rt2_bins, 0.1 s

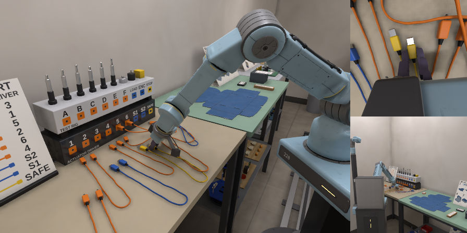R 652 -194 878, 34 -37 -87, -74 -67 0, 15. Base. Camera 733 525 1325, -20 -89 -41, -98 22 1

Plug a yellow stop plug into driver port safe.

0 127 129 130 128 128 128 255 128 128 128
